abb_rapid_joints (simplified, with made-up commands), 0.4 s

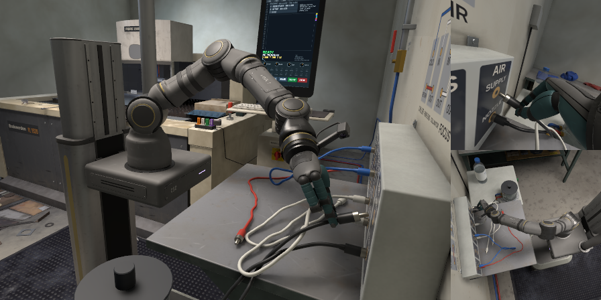R joints -26 51 -57 89 -27 21 121, 609 -249 101, 54 -25 -80, -6 -96 26, 0, tips 13 30 105, 14 46 106, 5 38 55. Torso joints 504. Base. Camera 633 -671 318, -41 87 -28, 90 44 3
MoveAbsJ [-26.4,50.7,-56.8,88.9,-27.3,21.1,120.8], v10, fine, tool0;
g_MoveTo 0.0;
Set_thumb [13.0,30.2,105.4];
Set_index [13.8,45.5,106.2];
Set_middle [5.3,37.8,54.9];
Set_torso [504.1];
Set_base [0.0,0.0,0.0];

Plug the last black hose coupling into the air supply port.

MoveAbsJ [-23.9,51.9,-55.0,85.2,-26.4,22.3,119.9], v40, fine, tool0;
Set_thumb [13.0,40.1,102.2];
Set_index [15.2,36.2,103.2];
Set_middle [5.4,37.8,54.5];
Set_base [-0.1,0.0,0.0];
